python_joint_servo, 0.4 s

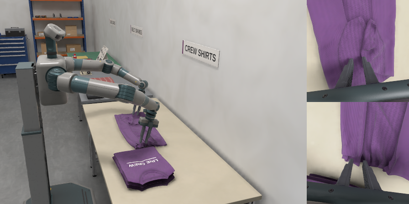R joints 86 37 -117 82 -78 72 -49, 596 -289 848, -26 0 -96, 96 -1 -26, 29. L joints 83 22 -111 60 -75 78 -55, 676 208 856, -26 0 -97, -97 0 26, 26. Torso joints 788. Base. Camera 81 -1980 1750, 31 89 -33, 95 -32 1
right.servo_j([1.504, 0.644, -2.038, 1.427, -1.360, 1.258, -0.852])
right.gripper.move(0.029)
left.servo_j([1.448, 0.386, -1.938, 1.052, -1.304, 1.364, -0.960])
left.gripper.move(0.026)
torso.move(0.788)
base.move(0.000, 0.000, 0.000)

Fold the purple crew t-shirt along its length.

right.servo_j([1.506, 0.646, -2.036, 1.429, -1.361, 1.259, -0.852])
left.servo_j([1.449, 0.385, -1.937, 1.050, -1.304, 1.365, -0.961])
